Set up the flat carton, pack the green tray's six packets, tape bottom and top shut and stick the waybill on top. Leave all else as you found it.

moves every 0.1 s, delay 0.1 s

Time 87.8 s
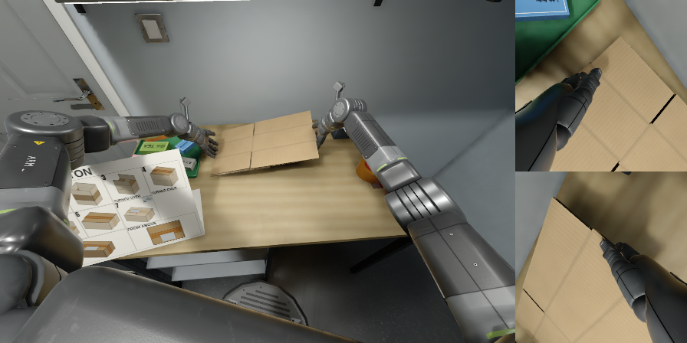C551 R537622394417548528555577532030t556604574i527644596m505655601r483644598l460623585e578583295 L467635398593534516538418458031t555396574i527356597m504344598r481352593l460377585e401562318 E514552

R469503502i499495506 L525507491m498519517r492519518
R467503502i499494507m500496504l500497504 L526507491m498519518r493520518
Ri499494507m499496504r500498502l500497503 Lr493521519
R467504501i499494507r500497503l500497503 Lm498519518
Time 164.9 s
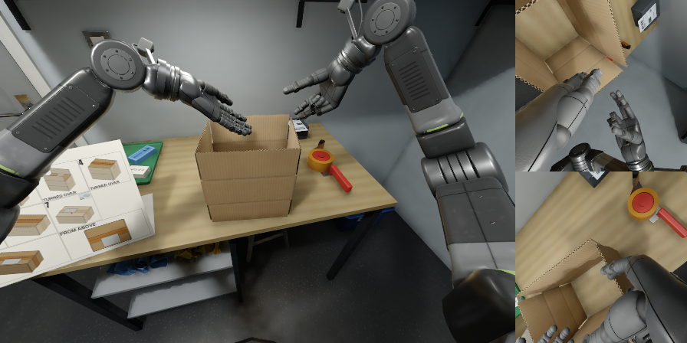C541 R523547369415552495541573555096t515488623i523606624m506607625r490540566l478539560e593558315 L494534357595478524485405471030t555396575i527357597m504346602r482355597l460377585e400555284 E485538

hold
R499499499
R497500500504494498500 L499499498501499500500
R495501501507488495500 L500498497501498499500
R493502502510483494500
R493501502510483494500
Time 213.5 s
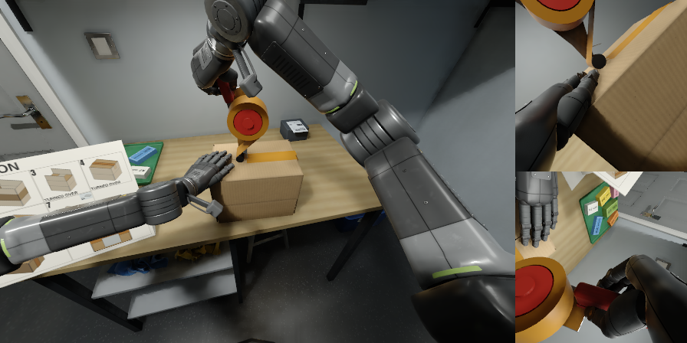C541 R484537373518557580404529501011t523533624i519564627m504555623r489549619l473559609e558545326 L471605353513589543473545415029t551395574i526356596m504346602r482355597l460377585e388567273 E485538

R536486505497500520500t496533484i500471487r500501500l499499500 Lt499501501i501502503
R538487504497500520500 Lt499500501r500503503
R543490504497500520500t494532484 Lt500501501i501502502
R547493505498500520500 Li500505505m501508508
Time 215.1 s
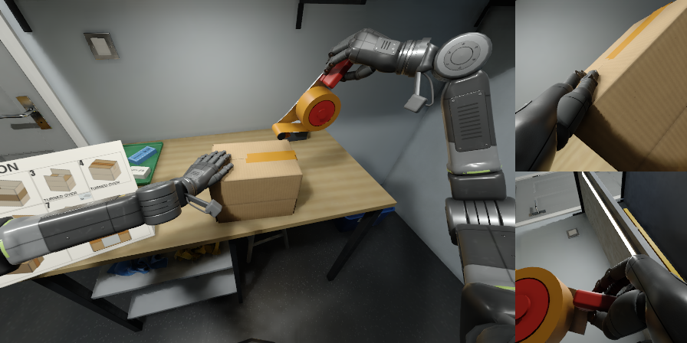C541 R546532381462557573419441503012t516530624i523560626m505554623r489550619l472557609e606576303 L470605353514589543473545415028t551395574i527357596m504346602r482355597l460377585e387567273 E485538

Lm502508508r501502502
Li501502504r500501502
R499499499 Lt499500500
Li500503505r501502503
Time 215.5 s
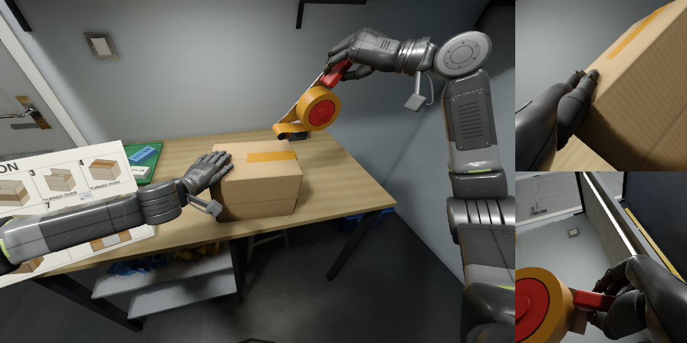C541 R546532381462557573419442503012t516530624i523560626m505554623r489550619l472557609e606575303 L470605353514589543473545415028t551394574i527356596m504346601r482354597l460377585e387567273 E485538

R501501501498501501500 L500507498i500503504r501503504
R509509508494505505500 L499497497t499500501r501505505
R518518514489509508500 L499486497t499500501r501506506
R522523517487512510500t500537483i497474488m500496498l500499500 L500477496497500501500t503501501m502507508
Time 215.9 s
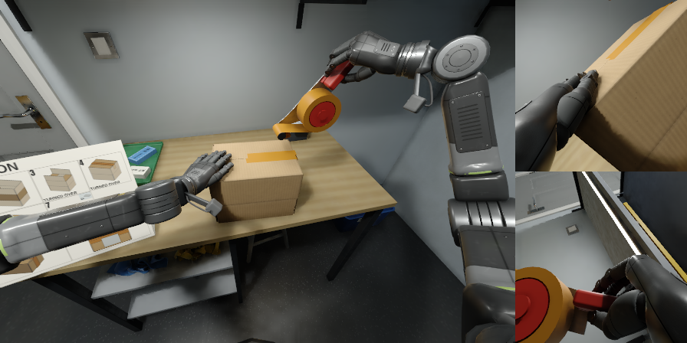C541 R550536384463560571423438513012t515530624i523560626m505554623r489550619l472557609e608577301 L470603352513590541472543414025t550394574i527358599m505350605r483358601l460377585e387565273 E485538

R522522516487512510500 L499472492t505501500i500499499m501505505r500499498e498476501
R522521514487512510500 L495474480i500498497m499496497r499496495
R522520514487512510500i499475489m501495498l501498500 L490478469m498494493
R521521515486512511500 L488482460t499500500m498494493r499497497
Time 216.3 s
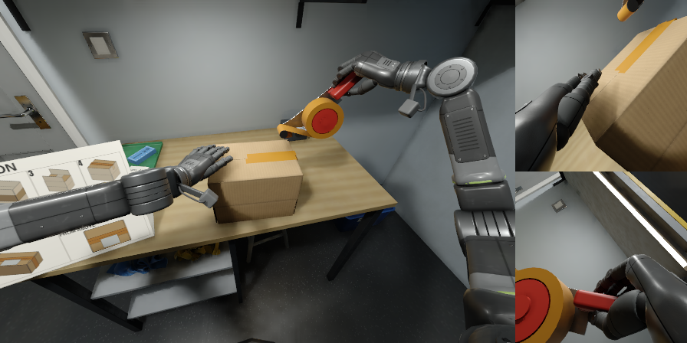C541 R559546390466568565435433536013t514530624i520560626m504555623r489550619l472556609e610579297 L468593345512591540472542414027t555396574i527357598m505349606r483356598l460377585e383558270 E485538

R520522516486512511500 L489486462t501500500
R519521515486512510500t503537483i502477491l501500500 L493492475m500497496
R518520514487512510500
R517518512487512510500
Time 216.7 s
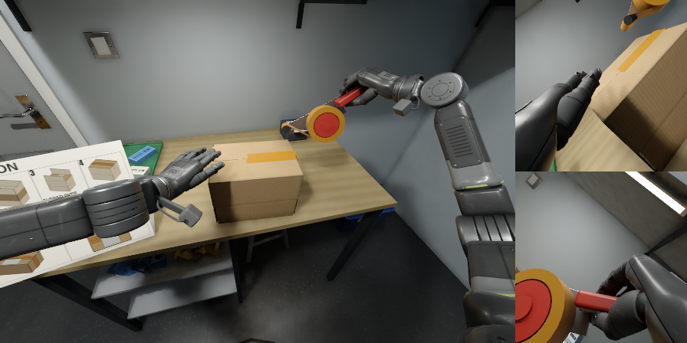C541 R566554396466574558450433555013t513530624i516561625m505556624r489550619l472555609e611580296 L466590336513591540472542414028t555396574i527357597m504350606r482355597l460377585e379557265 E485538

R516518511486512510500
R514517510486512510500
R513516509487512511500
R512515508487512511500m500494496l500500499
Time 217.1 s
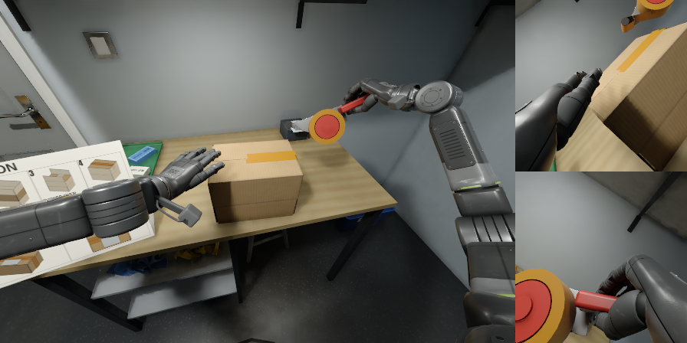C541 R573562401464579550470440574013t513530624i517561626m505556624r489550619l472555609e611581295 L466590336512591540472542413028t556396574i527357597m504350606r482355597l460377585e379557265 E485538

R512515508487512511500
R511516508486511510500
R510516507486511510500i503477490m501493496l502500500
R508516507487512510500
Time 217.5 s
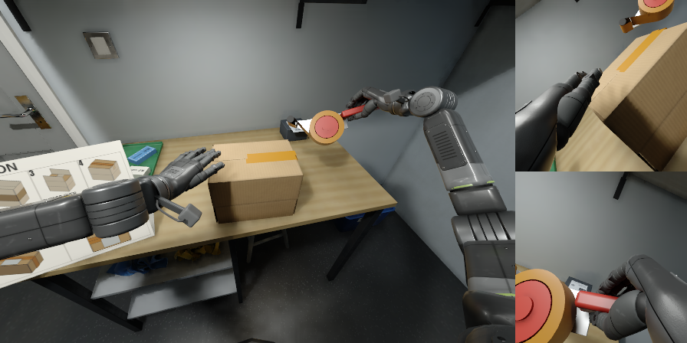C541 R578571405459582540492454588013t512530624i517561626m504556624r489550619l471555608e609581297 L466590336512591540472542413028t556396574i527357597m504350606r482355597l460377585e379557264 E485538

R506519506487512511500
R504521506487512511500
R501523505487512511500
R497527505486512510500t505537483l500500501
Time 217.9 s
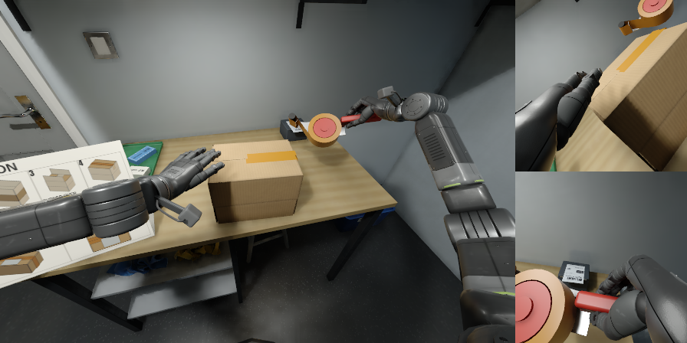C541 R580578407455583533510468594013t512530624i517561625m504556624r489550619l472555608e608581298 L466590336512591540472542413028t556396574i527357597m504350606r482355597l460377585e379557264 E485538

R492532504486512510500
R486537503487511510500
R480541501488511511500
R477544501487511511500l500500499
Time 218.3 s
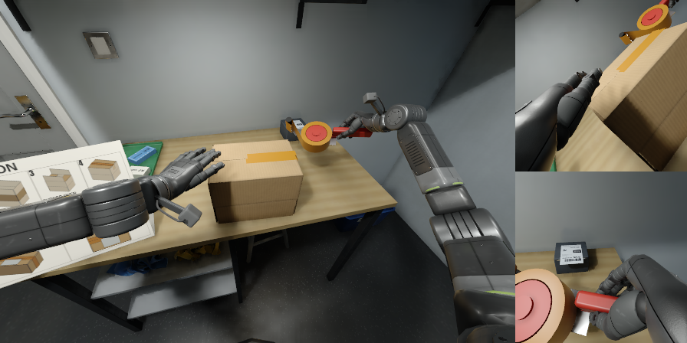C541 R576592409448582526528488595013t513530624i517561625m504556624r489550619l471556609e604585300 L466590335512591540472542413028t556396574i527357597m504350606r482355597l460377585e379557264 E485538

R476545501487511510500
R477544501488511508500
R481543499489509505500l503499500
R487540499492506499500
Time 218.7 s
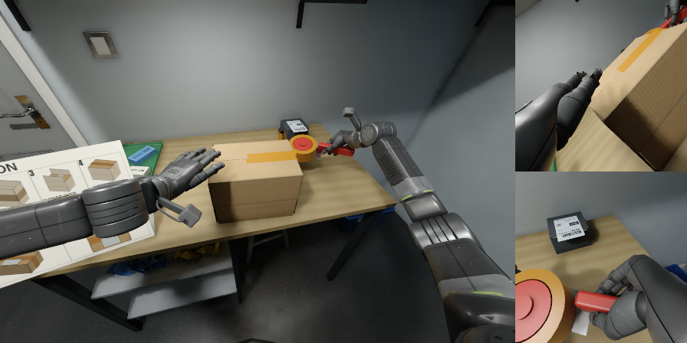C541 R566613409443579519544510589013t513530624i517561626m504556624r489550619l470555609e596593302 L466590335512591540472541413028t556396574i527357597m504350606r482355597l460377585e379557264 E485538

R494536498495503494500
R498532498497501492500
R499527498498500493500t505536483i503476490l499500500e495503501
R499521498499500496500
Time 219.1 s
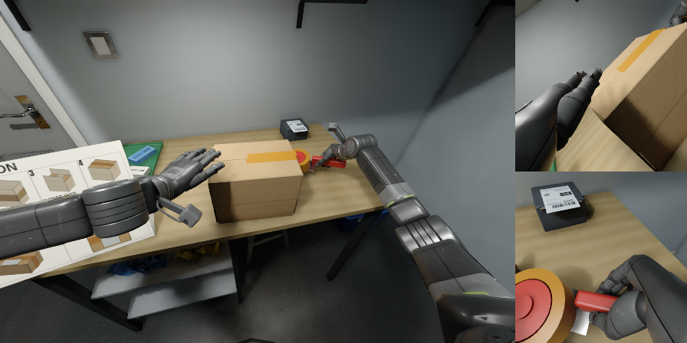C541 R565628409451586516547510588013t512530624i516561625m504556624r489550619l472555609e592596302 L466590335512591540472542413028t556396574i527357597m504350606r482355597l460377585e379557265 E485538

R500515498t503525491i503483494m500495497
R500511498t501506499i502496499m500499500l501499500
Rt499499500i501500500m500501500r500501500l502499500
Rt498498500i499501500r500501500l501500500
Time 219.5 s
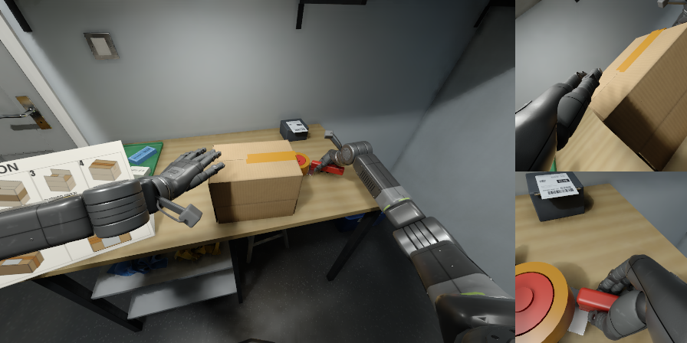C541 R565632409451586516547511588015t514529624i518562626m504557624r488551619l470556609e592597302 L466590336512591540472542413028t556396574i527357597m504350606r482355597l460377585e379557265 E485538

Rt498498500i499502500m500502500r500502500l501501500
Rt499498500i499502500m500503500r500503500l501503500
Rt500495499i500506499m500509500r500509501l501508500
Rt501492500i501511500m501516500r500515501l501516500
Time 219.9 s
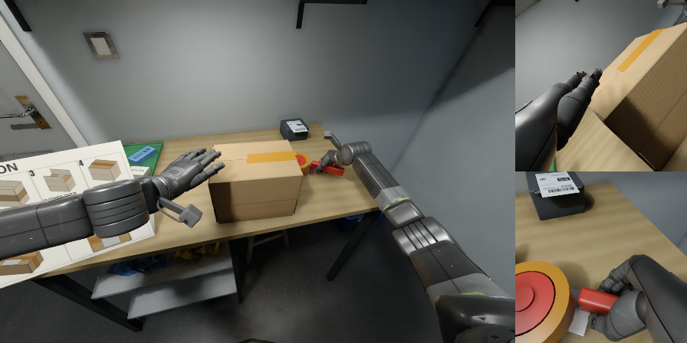C541 R565632409452586516547510588020t513527624i517564626m504560624r488553619l471558609e592597302 L466590336512591540472541413028t556396574i527357597m504350606r482355597l460377585e379557265 E485538

Rt502493500i501509500m501518500r499519502l501517500
Ri503505500m501512500r499514501l501511500
Ri503501500m500502501r499510501l501505500
Rr499508500
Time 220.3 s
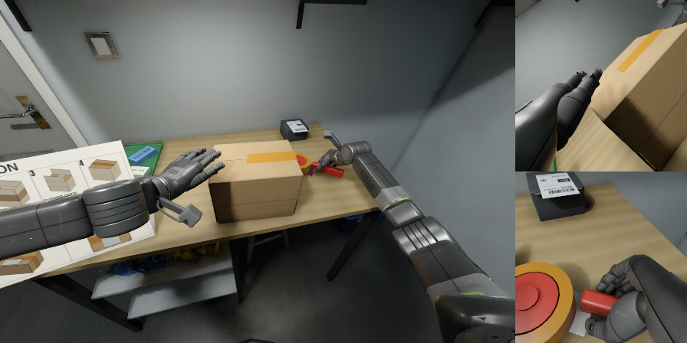C541 R565632409452586516547510588041t514519624i520574625m505578625r488573621l472576610e592596302 L466590336512591540472542413028t556396574i527357597m504350606r482355597l460377585e379557265 E485538

hold
Rm500498500
R499500499r500503501
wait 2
R499482499t500501500r500502501 L503496490493499502500
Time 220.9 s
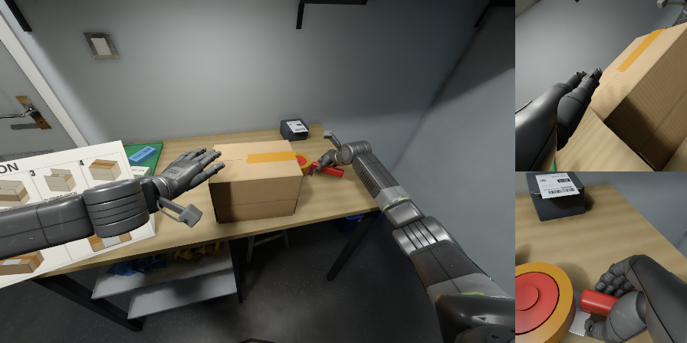C541 R565632409452586516547510588040t515519624i521574626m504574625r488576621l472576610e592596303 L466590336512591540472542413028t556396574i527357597m504350606r482355597l460377585e379557265 E485538

R499464499 L506493480486498504500
R500450500r500498500 L509490474482498505500e511470513
R501450498500499499500r500497500 L508491473481498506500e513470513
R500445499500498498500r500497500 L508492473481498506500e514473513
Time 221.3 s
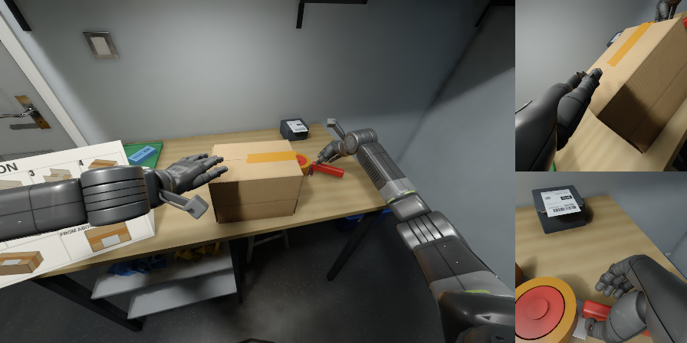C541 R565616409452586516547510588039t515520624i521574626m504574625r488577622l472576610e594591304 L469588327506598520473520406028t556396574i527357597m504350606r482355597l460377585e383547269 E485538

R499442500500497497500 L508492473481498505500e515475512
R499441500499496497500 L508493474481498505500e515479512
R499440499499496497500 L508491474481499505500
R498441499500496496500 L508492474481499506500
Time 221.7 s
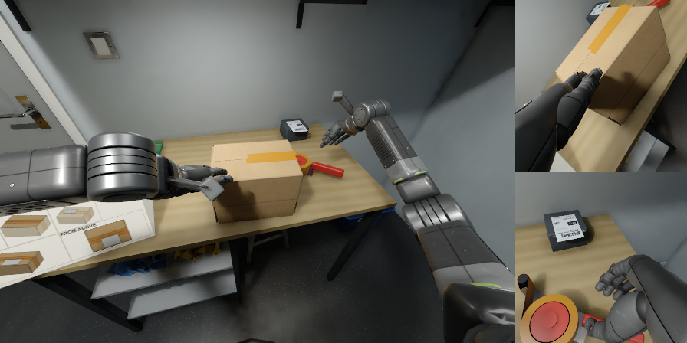C541 R565594410455588513543509590039t515520624i521574626m504574625r488575622l472576610e593581310 L472586316499600494475494403028t556396574i527357597m504350606r482355597l460377585e389539274 E485538

R494446498500495496500t500502500i500498500m500498500r500498500l500499500 L507493475482498505500
R486455498500493494500t501505499i500497499l500498500 L505495484488499503500
R475465498501491493500t500502500i500497500r500497500l500499500 L502496492
R463479497502489490500i500499500r500495500l500495500
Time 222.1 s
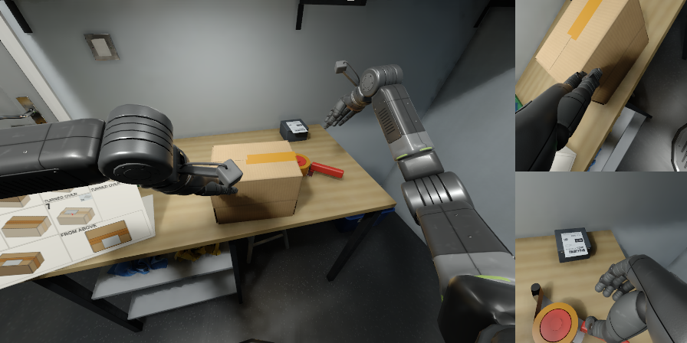C541 R562578409460591510537506593034t515522624i521572625m504572625r488573622l472575610e590573314 L474584309494597477477476406028t556396574i527357597m504350606r482355597l460377585e393536277 E485538

R455487496502487489500t501510498i500494499m500497499r500494500l500494500
R449494496502486488500t500501500i500498500m500498500r500498500l500499500
R448497496502485487500t500505500i500496500m500493500r500494500l500497500 L499500499
R448498496503485487500t499500501i500497500m500491500r500494500l500495500
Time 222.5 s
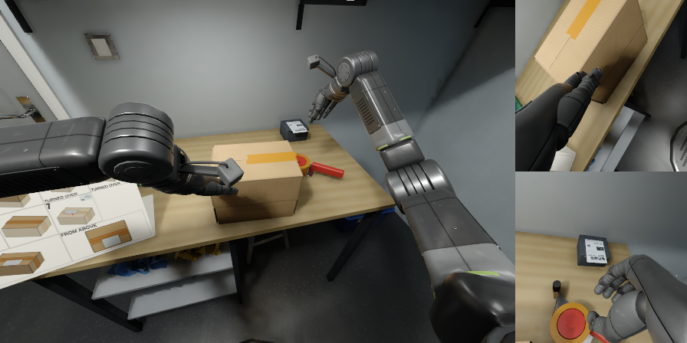C541 R545574408472596506521499598027t515527623i521568625m504570625r488568622l472571610e582570319 L474584309494597477476476406028t556396574i527357597m504350606r482355597l460377585e393536277 E485538

R448498495503485487500t500504501i500494500m500494500l500492500
R448500495503486488500t500509500i501491500m500495500r500494500e474493509
R453506495502486488500t500506500i501496500m500496500r500495500l500494500
R465519496503487489500t500504500i500496500m500495500l500495500
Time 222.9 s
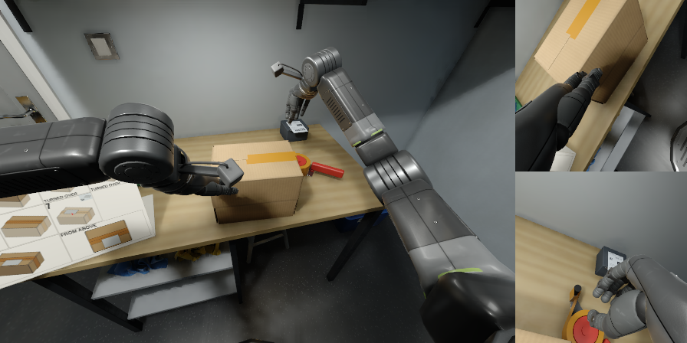C541 R524575407490599506498494600012t515534624i521560625m504561625r488560622l472563610e570567323 L474583308494597477476476406028t556396574i527357597m504350606r482355597l460377585e394536277 E485538

R478530497503488491500t500501500m500499500
R491525498502493495500t501512496i499493498m500498499
R497510498501497498500t500501500i500499500m500498500
Rt500506498i500497499m500498499
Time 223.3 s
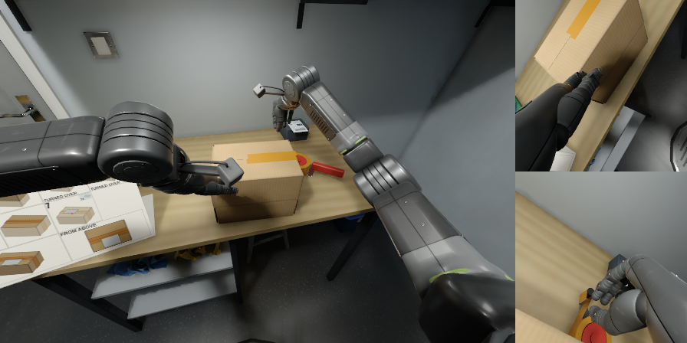C541 R518584406498600508486492599001t516540622i521555624m504558625r488558622l472559610e568571323 L474583308494597477476476406028t556396574i527357597m504350606r482355597l460377585e393536277 E485538

Rt501513495i500493498m500496499
Rt500499500i500501500m499500500
R500499499t501506498i500497499m500498499
Rt500493503i500502501m500501501
R501499499t500501500i500499500m500499500
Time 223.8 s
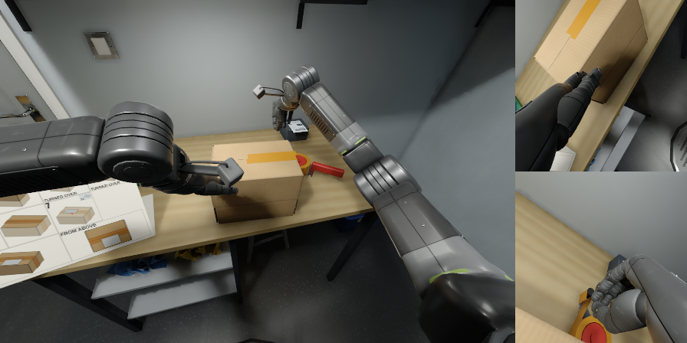C541 R518584406498600508486492599000t516543622i521555624m504556624r488558622l472559610e568571323 L474583308494597477476476406028t556396574i527357597m504350606r482355597l460377585e394536277 E485538

Rt500502499i500498499
Rt500496502i500501501m500501501
hold
Rt500495502i500502501
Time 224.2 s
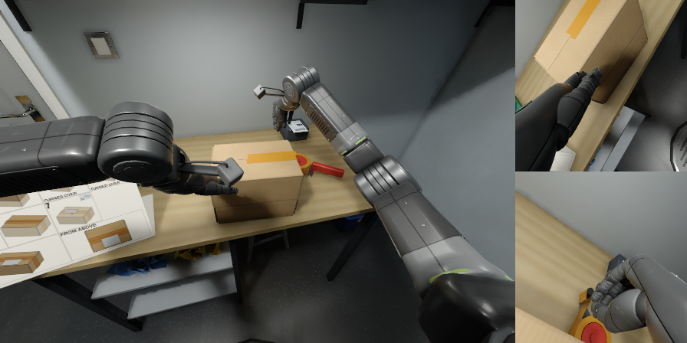C541 R519584406498600508486492599002t515539624i521556625m504556625r488558622l472559610e568571323 L474583308494597477476476406028t556396574i527357597m504350606r482355597l460377585e394536277 E485538

hold
R500504497 L499504499
R500513496 L499513501
R501521494 L498521502
R502523494 L498523502
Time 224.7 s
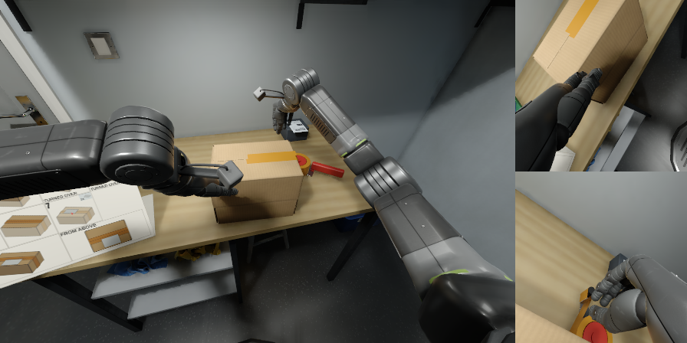C541 R519586406498600508486492599004t515537624i521557625m504557626r488558622l472559610e569572322 L474586309494597477476476406028t556396574i527357597m504350606r482355597l460377585e393537277 E485538

R502519493 L498520504
R501513490 L498514506
R504507487501499500500 L495507511500501500500
R509502485503497500500 L489502516500503500500e495501496
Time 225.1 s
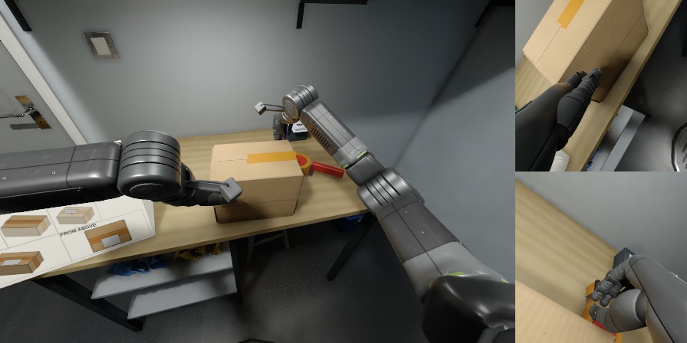C541 R519594402498600508486491599004t515537624i521557625m504557626r488558622l472559610e573579319 L473594311494597476476476406028t556396574i527357597m504350606r482355597l460377585e393542278 E485538

R514501483504494500500t500499500 L482500521500505500500
R518499483505491501500 L477499524501506500500
R519499482506490501500 L475499525500506500500
R519499481506490502500 L475499527500506500500
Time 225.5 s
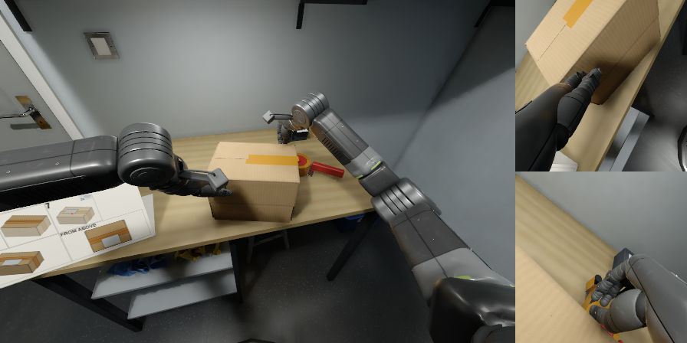C541 R525595397497599514478485596005t515537624i521557625m504557626r488558622l472559610e585583314 L466595320492597477470476408028t556396574i527357597m504350606r482355597l460377585e389544275 E485538

R516499479506490502500e535505480 L477499528500506500500
R515499478506490502500e534503479 L480499529501507500500
R513499476506490502500e531502478 L482498530501507500500
R511499475506490503500e530501476 L483498531501507500500
